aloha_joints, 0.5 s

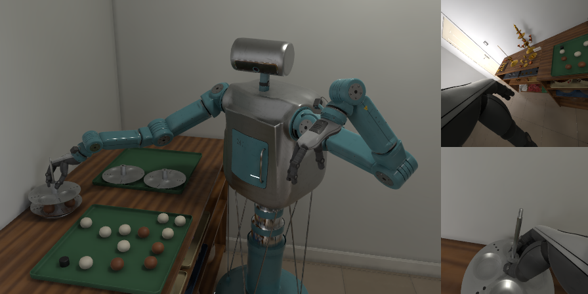R joints 61 26 -18 47 10 -53 76, 737 -446 107, 49 24 -84, 44 -90 0, 17, tips 16 31 124, 21 62 125, 4 64 124. L joints 23 81 38 119 91 -107 25, 358 440 402, 0 0 -100, -100 0 0, 96, tips 15 12 123, 21 -106 124, 4 -106 125. Torso joints 281. Base. Camera 1117 1003 841, -59 -71 -38, -77 63 2
[0.405, 1.419, 0.664, 2.082, 1.580, -1.874, 0.435, 1.00, 0.015, 0.012, 0.123, 0.021, -0.106, 0.124, 0.004, -0.106, 0.125, 1.064, 0.455, -0.320, 0.829, 0.167, -0.931, 1.322, 0.18, 0.016, 0.031, 0.124, 0.021, 0.062, 0.125, 0.004, 0.064, 0.124, 0.281, 0.000, 0.000, 0.000]

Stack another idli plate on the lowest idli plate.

[0.405, 1.419, 0.664, 2.082, 1.580, -1.875, 0.436, 1.00, 0.015, 0.012, 0.123, 0.021, -0.106, 0.124, 0.004, -0.106, 0.125, 1.045, 0.466, -0.314, 0.860, 0.171, -0.944, 1.323, 0.35, 0.016, 0.020, 0.124, 0.022, 0.072, 0.125, 0.004, 0.073, 0.125, 0.281, 0.000, 0.000, 0.000]
